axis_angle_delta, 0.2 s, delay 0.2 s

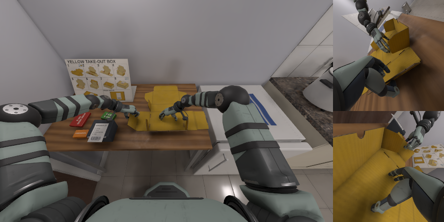R 548 -14 11, -2 1 -100, 11 99 1, 81, tips 12 -10 102, 18 89 104, 5 100 103, -11 90 102. L 539 208 49, 3 -10 -99, -27 96 -11, 15, tips 13 -17 91, 15 -51 91, 5 -37 62, -9 -33 55. Base. Head 0 52. Camera 128 1 633, 62 0 -78, 0 -100 0

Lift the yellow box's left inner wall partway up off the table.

right position: -0.3 -0.2 -1.1; rotation: -0.39 0.84 -0.39 1.0; gripper: 7.6; thumb: 0.3 0.3 0.1; index: 0.0 0.0 0.0; middle: -0.2 -1.8 0.4; ring: 0.0 0.0 0.0
left position: 0.2 0.0 0.0; rotation: 0.99 0.16 -0.01 0.2; gripper: 0.0; thumb: 0.2 -1.8 -0.6; index: 0.2 1.0 -0.5; middle: 0.0 0.0 -0.4; ring: 0.0 -0.1 -0.4
base: 0.0 0.0 0.0
head: -0.1 -0.2
